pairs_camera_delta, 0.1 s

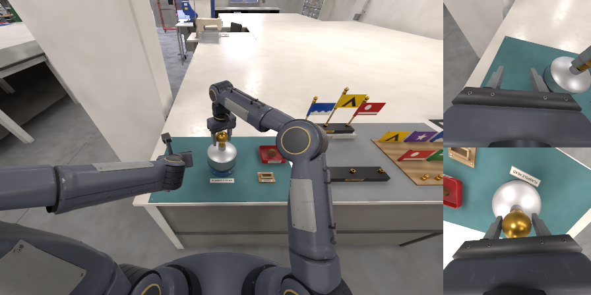R 0 -32 700, 0 71 71, -88 33 -33, 63. L -172 30 624, -18 -17 97, 98 -15 15, 56. Base. Head 0 45. Camera 665, 0 -71 -71

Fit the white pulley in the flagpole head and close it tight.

R: position x=+0 y=+0 z=+0 rotation rx=+0.0 ry=-20.5 rz=-20.6 | L: position x=+0 y=+0 z=+0 | base forward=+0 left=+0 turn_left=+0.0 | head pan=+0.2 tilt=-0.1
